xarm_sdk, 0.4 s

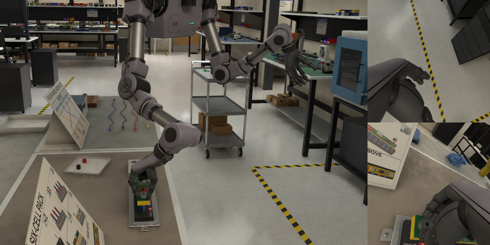R 308 -542 105, 1 0 -100, -95 -32 -1, 20, tips 13 30 124, 22 64 125, 5 65 125, -12 43 56, -28 40 51. L 526 349 388, 81 -4 -58, 45 -61 66, 96, tips 15 12 123, 26 -105 124, 5 -106 125, -16 -106 122, -40 -102 103. Base. Camera 1031 -1407 672, -53 80 -29, 83 56 2
right.set_servo_cartesian([308.3, -542.1, 104.7, -179.7, -0.4, -71.5])
right.set_gripper_position(174)
right.move_thumb(13.4, 29.7, 124.2)
right.move_index(22.0, 64.0, 125.0)
right.move_middle(5.0, 64.8, 124.5)
right.move_ring(-11.8, 43.2, 55.6)
right.move_little(-27.7, 39.8, 51.1)
left.set_servo_cartesian([526.3, 348.7, 388.4, 131.6, -28.3, 64.4])
left.set_gripper_position(850)
left.move_thumb(15.0, 12.0, 123.1)
left.move_index(25.9, -105.4, 124.4)
left.move_middle(5.0, -106.2, 125.3)
left.move_ring(-16.1, -106.4, 121.7)
left.move_little(-39.7, -102.1, 103.2)
base.move(0.0, 0.0, 0.0)

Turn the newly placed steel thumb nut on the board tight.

right.set_servo_cartesian([308.1, -542.0, 105.7, -180.1, 0.0, -80.4])
right.set_gripper_position(46)
right.move_thumb(17.3, 45.2, 120.0)
right.move_index(21.2, 56.8, 123.0)
right.move_middle(5.0, 58.3, 122.3)
right.move_ring(-11.6, 43.2, 55.6)
right.move_little(-27.5, 39.9, 51.1)
left.set_servo_cartesian([526.2, 348.6, 388.4, 131.6, -28.3, 64.4])
left.move_thumb(15.0, 11.9, 123.1)
base.move(0.0, 0.1, 0.0)
